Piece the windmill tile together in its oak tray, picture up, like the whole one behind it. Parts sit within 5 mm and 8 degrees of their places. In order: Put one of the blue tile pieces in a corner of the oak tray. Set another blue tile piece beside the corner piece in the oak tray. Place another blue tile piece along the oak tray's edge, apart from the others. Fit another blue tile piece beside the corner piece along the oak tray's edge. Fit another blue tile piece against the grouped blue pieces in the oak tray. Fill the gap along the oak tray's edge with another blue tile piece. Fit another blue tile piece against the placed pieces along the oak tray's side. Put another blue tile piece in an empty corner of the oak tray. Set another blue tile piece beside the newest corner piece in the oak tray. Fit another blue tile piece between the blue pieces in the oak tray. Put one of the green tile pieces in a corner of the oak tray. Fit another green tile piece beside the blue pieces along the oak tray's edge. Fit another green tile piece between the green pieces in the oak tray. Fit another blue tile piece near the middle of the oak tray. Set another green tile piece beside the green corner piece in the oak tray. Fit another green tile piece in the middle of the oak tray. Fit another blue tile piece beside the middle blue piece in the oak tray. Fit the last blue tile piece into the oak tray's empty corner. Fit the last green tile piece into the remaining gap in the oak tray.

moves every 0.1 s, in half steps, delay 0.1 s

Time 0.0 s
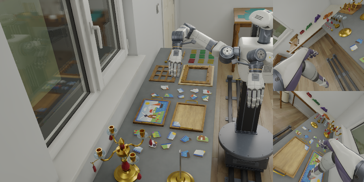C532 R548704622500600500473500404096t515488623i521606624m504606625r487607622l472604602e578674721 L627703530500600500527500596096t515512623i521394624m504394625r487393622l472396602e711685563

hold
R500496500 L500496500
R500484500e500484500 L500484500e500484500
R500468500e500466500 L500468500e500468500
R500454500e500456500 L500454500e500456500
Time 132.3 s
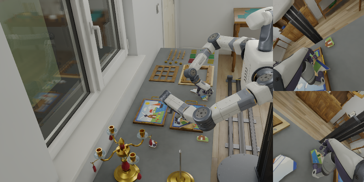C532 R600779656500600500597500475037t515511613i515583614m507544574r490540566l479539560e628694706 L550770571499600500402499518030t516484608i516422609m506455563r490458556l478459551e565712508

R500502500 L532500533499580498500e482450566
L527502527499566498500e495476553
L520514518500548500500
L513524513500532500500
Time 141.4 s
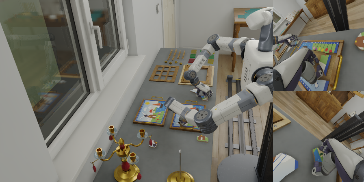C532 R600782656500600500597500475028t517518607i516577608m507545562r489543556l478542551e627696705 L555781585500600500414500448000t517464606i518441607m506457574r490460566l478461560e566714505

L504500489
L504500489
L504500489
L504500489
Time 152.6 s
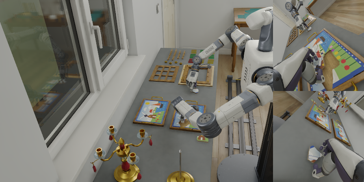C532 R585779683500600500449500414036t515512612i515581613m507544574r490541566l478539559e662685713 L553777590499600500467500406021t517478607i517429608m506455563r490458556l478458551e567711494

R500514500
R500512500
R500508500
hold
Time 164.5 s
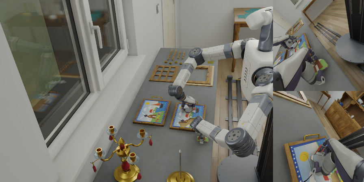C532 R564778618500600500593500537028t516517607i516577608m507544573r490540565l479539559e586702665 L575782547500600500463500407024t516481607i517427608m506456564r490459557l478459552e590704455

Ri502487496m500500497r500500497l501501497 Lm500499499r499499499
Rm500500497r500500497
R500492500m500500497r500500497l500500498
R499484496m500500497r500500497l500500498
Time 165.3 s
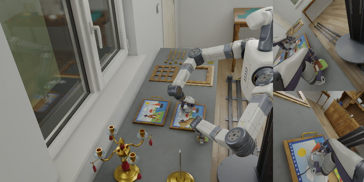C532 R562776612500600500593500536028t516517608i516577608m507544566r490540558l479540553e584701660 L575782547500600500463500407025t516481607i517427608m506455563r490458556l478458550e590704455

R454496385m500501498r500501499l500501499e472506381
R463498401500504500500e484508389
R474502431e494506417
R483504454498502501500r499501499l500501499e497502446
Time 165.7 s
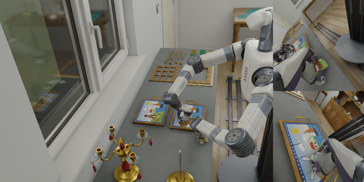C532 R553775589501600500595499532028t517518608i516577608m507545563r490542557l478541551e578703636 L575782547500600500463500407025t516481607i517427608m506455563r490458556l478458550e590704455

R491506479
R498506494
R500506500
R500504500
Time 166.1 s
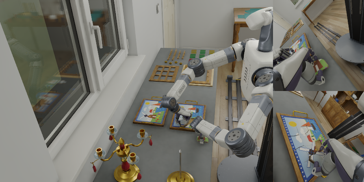C532 R550776583501600500595499532028t517518608i516577608m507545563r490542556l478542551e578703628 L575782547500600500463500407025t516481607i517427608m506455563r490458556l478458550e590704455

hold
hold
hold
R500504500503500500500
R500506500504500502500
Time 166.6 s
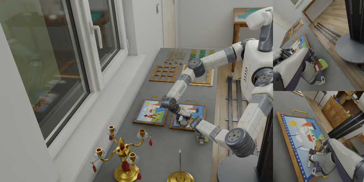C532 R550777583500600500595500532028t517518608i516577608m507545563r490542556l478542551e578704628 L575782547500600500463500407025t516481607i517427608m506455563r490458556l478458550e590704455

R502504499
R502502499501500502500
R500500500
hold
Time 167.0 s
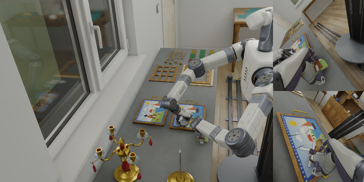C532 R551778583499600502595500532028t517518608i516577608m507545563r490542556l478542551e578704627 L575782547500600500463500407025t516481607i517427608m506455563r490458556l478458550e590704455

hold
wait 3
R502502499
R502504499
R500506500t498512496r500501500
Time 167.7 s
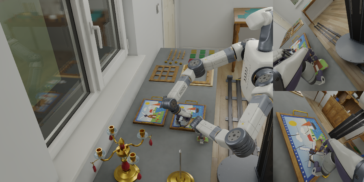C532 R551778583499600502595500532028t517518608i516577608m507545563r490542556l478542551e578704627 L575782547500600500463500407025t516481607i517427608m506455563r490458556l478458550e590704455

R500508500
R500508500
R497506500e506514498
R497506500e507516496
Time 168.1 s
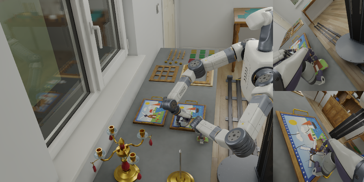C532 R551779583499600502595500532028t515518607i516577608m507545563r490543556l478542550e578705627 L575782547500600500463500407025t516481607i517427608m506455563r490458556l478458550e590704455

R497504500e505510496
hold
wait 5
Rt500506498i501493498
Rt501500500i500499500
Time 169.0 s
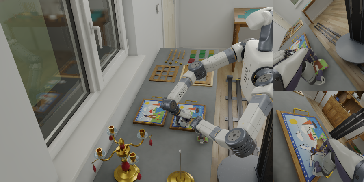C532 R550780583499600502595500532028t515518607i516577608m507545563r490543556l478542550e579707626 L575782547500600500463500407025t516481607i517427608m506455563r490458556l478458550e590704455

Rt500498501i500502504
Ri499502504
Rt499498501i500502502
Ri500499498
R499498498t499498500
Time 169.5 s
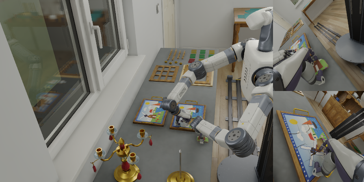C532 R550780583499600502595500532030t515517608i516579612m507545563r490543556l478542550e579707626 L575782547500600500463500407025t516481607i517427608m506455563r490458556l478458550e590704455

R499494498
R500484500t500497502m500500501r500499501l500500501 L500498500t501488496i501512496r500499500
R501474502t501498501i500501500m500499505r500498504l500498504 L500492500
R502462509500512500500m500500506r500499503l501498506 L500484500
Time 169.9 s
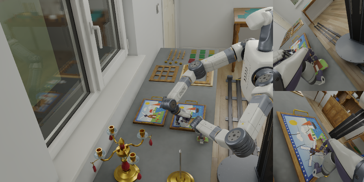C532 R550778583499600502595500532032t514514609i516578610m507545564r490543556l478542551e579706626 L575782547500600500463500407025t517481607i516427608m506455563r490457556l478458550e590704455

R506454523500530500500m500500506r500499506l501499503 L500474500
R514456545500554500500m500500506l501498503 L498460510500490500500
R519468564499576498500i499501500r500500504l501498503e522500627 L493446529500472500500
R523478575499586498500m500499503r500500502e536504638 L487454547500452500500
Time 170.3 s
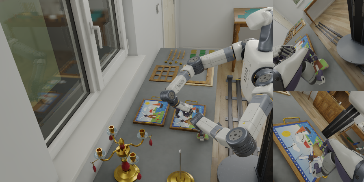C532 R552769589499600502600501504033t515514609i516579610m507544572r490541563l479539556e579704638 L574775548500600500468500405025t517480607i516426608m506455563r490457556l478458550e591702454

R522480570499584498500r500500502e547506632 L484476560500436500500e497526515
R521482566499582498500l500501501e557506626 L483494571500426500500e507570528
R522484567499584498500r500500502e571502623 L483500576500418500500e517612548
R523482575500590500500r500499501l500501501e586496626 L478500583501410502500e521632573
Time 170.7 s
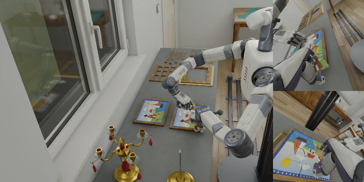C532 R556765604501600501584500446033t515514609i515580610m507544574r490541565l479539559e588705666 L571771561500600499514499401025t517480607i516426608m506455563r490457556l478458550e590707457

R525482578500592500500e599492620 L476500587501406502500e516628598
R525482578498596501500e611484613 L476502587501404502500e508614623
R525484578498596501500e620476601 L478512577501412502500e506596627
R525484578500596500500e622468588 L484524565498426501500e511576618
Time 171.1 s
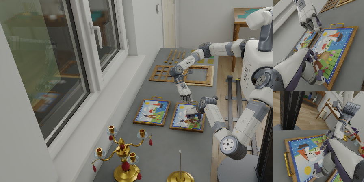C532 R561761620500600500531500405033t515514609i515580610m507544574r490540566l479539559e608703691 L566771579500600501572500431025t517480607i516426608m506455563r490457556l478458550e593733476

R526484579499596498500 L488530549498446501500
R526484579498596501500 L493526532498464501500
R525486578500596500500 L497518515498482501500
R524486576500596500500
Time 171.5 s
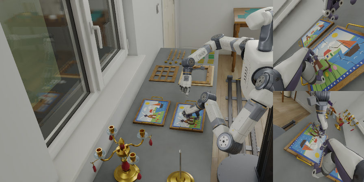C532 R567758637500600500463500407033t515514609i515580610m507544574r490540566l479539559e634696707 L563776588500600500592500460025t517480607i516426608m506455563r490457556l478458550e595745495

R524486576500596500500
R524486573500592500500 L502502499
R521486566500584500500
R517488558500574500500
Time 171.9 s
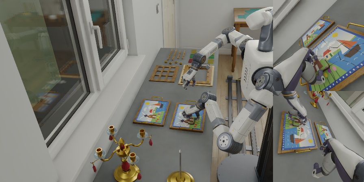C532 R572755652500600500413500451033t515514609i515580610m507544574r490540566l479539559e655686712 L563777588499600500592501461025t517480607i516426608m506455563r490457556l478458550e596745496

R513490544500554500500
R507488531500538500500
R504494517500520500500
hold
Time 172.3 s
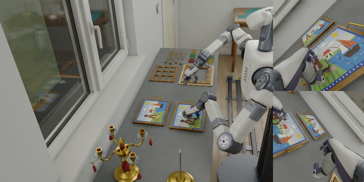C532 R574752661500600500401500485033t515514609i515580610m507544574r490540566l479539559e662682713 L563777588499600500592501461025t517480607i516426608m506455563r490457556l478458550e596745496

hold
hold
L500504500
L501506502500502497500
hold
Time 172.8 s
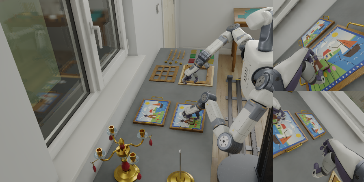C532 R575752661500600500401500486033t515514609i515580610m507544574r490540566l479539559e663682713 L563777588500600500592500461025t517480607i516426608m506455563r490457556l478458550e596745496

R500500500500502500500 L500502500
Lt499489497i502513495
hold
hold
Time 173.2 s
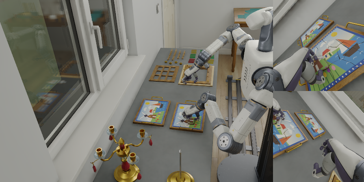C532 R574752661500600500401500487033t515514609i515580610m507544574r490540566l479539559e663682713 L564778588501600500592500460025t517481607i516426608m506455563r490457556l478458550e596745496

hold
hold
L500500500498500501500
L502500499
L502502499
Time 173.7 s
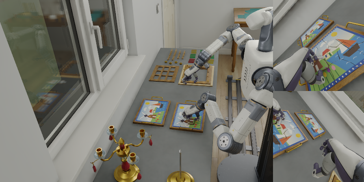C532 R575752661500600500401500487033t515514609i515580610m507544574r490540566l479539559e663682713 L564778588500600500592500460025t516481607i516427608m506455563r490457556l478458550e596745496

L500506500
L499508498
L500508500
L500508500
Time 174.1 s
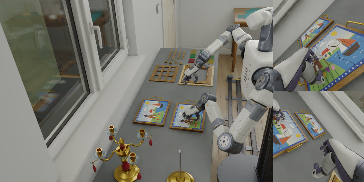C532 R575752661500600500401500487033t515514609i515580610m507544574r490540566l479539559e663682713 L564779588500600500592500460025t516481607i516427608m506455563r490457556l478458550e596746496

L500510500
hold
hold
L500508497500500500500
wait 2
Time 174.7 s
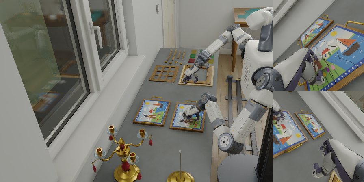C532 R575752661500600500401500487033t515514609i515580610m507544574r490540566l479539559e663682713 L564779588500600500592500460025t516481607i516426608m506455563r490457556l478458550e596746496

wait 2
L500500500502494499500
L500492500503488497500
L500490503
hold
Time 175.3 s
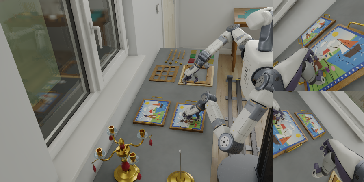C532 R574752661500600500401500487033t515514609i515580610m507544574r490540566l479539559e663682713 L564778588501600501594500465025t516481607i516427608m506455563r490457556l478458550e597746497

L500498500
hold
hold
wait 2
L499498498505498491500
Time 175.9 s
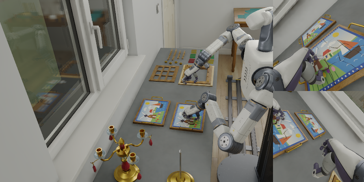C532 R574752661500600500401500487033t515514609i515580610m507544574r490540566l479539559e663682713 L564778588501600501594500465025t516481607i516427608m506455563r490457556l478458550e597746497

L496496498509498482500
L496494498511500478500
L497496500512500480500
L499502498
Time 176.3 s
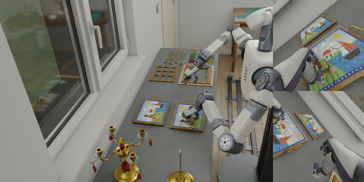C532 R574752661500600500401500487033t515514609i515580610m507544574r490540566l479539559e663682713 L564777588513599507593491465025t516481607i516427608m506455563r490457556l478458550e597746496

L500506500503500495500
L500506500
L500504500
L499504498
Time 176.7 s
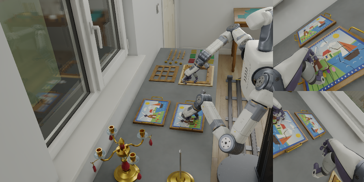C532 R575752661500600500401500487033t515514609i515580610m507544574r490540566l479539559e663682713 L564778588517598510593488465025t516481607i516427608m506455563r490457556l478458550e597746495

hold
L497500500
L497500500498500501500e493494498
L498500501498500504500
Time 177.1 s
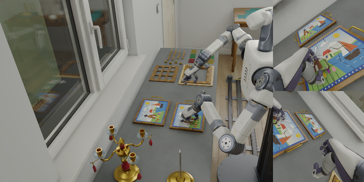C532 R575752661500600500401500487033t515514609i515580610m507544574r490540566l479539559e663682713 L563778588517598510593488465025t516481607i516427608m506455563r490457556l478458550e598746495

L500502500496500508500
L503502500495500512500
L504504502493500516500
L504508502491500518500
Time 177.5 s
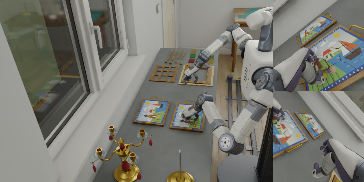C532 R575752661500600500401500487033t515514609i515580610m507544574r490540566l479539559e663682713 L563778588510599507594493466025t516481607i516427608m506455563r490457556l478458550e597746495

L504510502493500516500
hold
hold
L500500500
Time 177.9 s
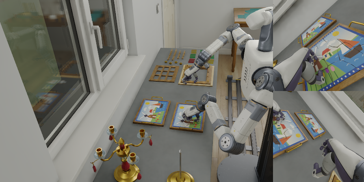C532 R575752661500600500401500487033t515514609i515580610m507544574r490540566l479539559e663682713 L563780588501600503594500466025t516481607i516427608m506455563r490457556l478458550e598747496

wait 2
Lt500494499i501506498
Lt500499500i500501500
Lt499502500i500498500
Lt499503501i500497500
Lt500503501i500496500m500500501
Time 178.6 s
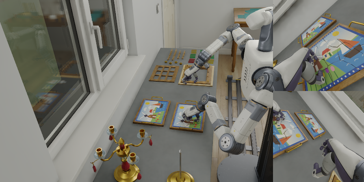C532 R575752661500600500401500487033t515514609i515580610m507544574r490540566l479539559e663682713 L564780588501600503594500466025t516481607i516427608m506455563r490457556l478458550e598747496

Lt501501500m500501505r500500503l500501501
Lt499500499m500501506l501503503
Lt500500499m500501505r500500503
L500498500i500500499m500501504r500503504l501501504
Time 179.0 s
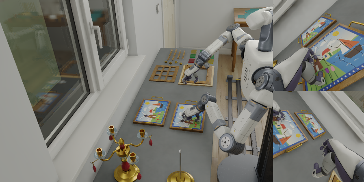C532 R575752661500600500401500487033t515514609i515580610m507544574r490540566l479539559e663682713 L563780588501600503594500466029t516484608i516423608m506456567r490457558l478459552e598747496

L500492500m500500504r500501503l500500503
L500482500m500500504
L500472500m500500503r500500502l500500502
L493460488498504501500r500500502
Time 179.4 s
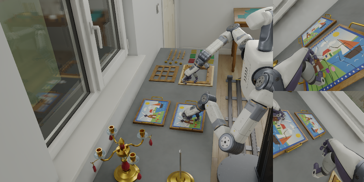C532 R575752661500600500401500487033t515514609i515580610m507544574r490540566l479539559e663682713 L563778588501600503594500466029t516483607i516423607m506456572r490458562l478461556e598747497

L479446465498510501500m500500501r500500502l500500502
L464436434498516501500r500500502e470454432
L448430406498524501500l501500502
L438436388497528500500r500501501
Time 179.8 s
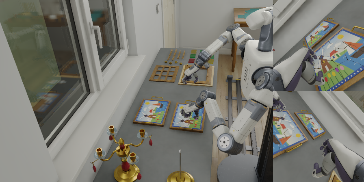C532 R575752661500600500401500487033t515514609i515580610m507544574r490540566l479539559e663682713 L560768581500600502592501460029t516483607i516423607m506457574r490458564l478461558e594741490

L436452384497530500500r500501501
L441466393498528501500l500500501
L448474406500524500500
L460474427500520500500
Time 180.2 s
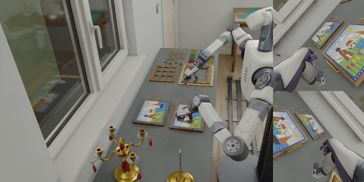C532 R574752661500600500401500487033t515514609i515580610m507544574r490540566l479539559e663682713 L547757558500600500581500442029t516483607i516423607m506457574r490459566l479461559e593725466

L472476450500514500500
L483482473
L494494489500502500500
hold
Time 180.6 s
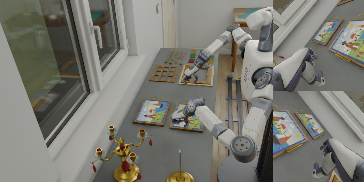C532 R575752661500600500401500487033t515514609i515580610m507544574r490540566l479539559e663682713 L540752546500600500575500433029t516483607i516423607m506457574r490460566l479461560e596716457

hold
hold
hold
hold
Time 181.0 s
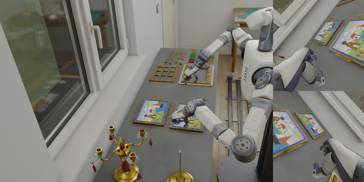C532 R575752661500600500401500487033t515514609i515580610m507544574r490540566l479539559e663682713 L540752546500600500575501433029t516483607i516423607m506457574r490460566l479461560e596716457

hold
hold
hold
hold
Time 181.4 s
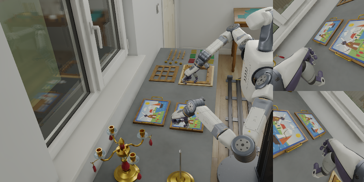C532 R575752661500600500401500487033t515514609i515580610m507544574r490540566l479539559e663682713 L540752546500600500575500433029t516483607i516423607m506457574r490460566l479461560e596716457

done
